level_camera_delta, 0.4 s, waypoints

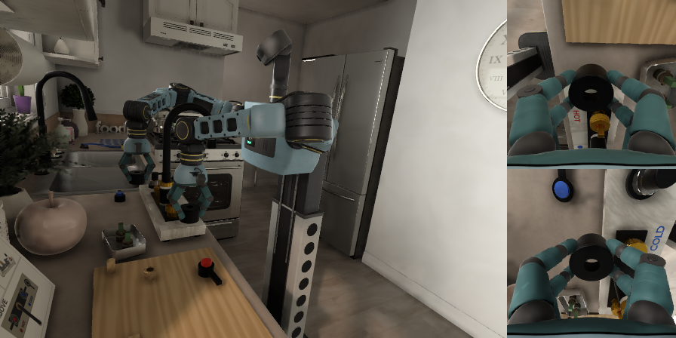R -382 292 935, -1 100 0, 87 1 48, 33, tips 19 -24 130, 19 25 131, -19 26 131, -19 -26 131. L -147 309 707, 0 100 0, -88 0 -48, 36, tips 19 26 130, 19 -26 131, -19 -26 131, -19 24 131. Base. Camera 412, 2 24 97, 100 -9 0

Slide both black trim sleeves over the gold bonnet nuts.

R567486522501500499485t499515496i500477492m500475492r500523492 L441469575501500500485t499485495i500524492m500524492r500477492 B500500500
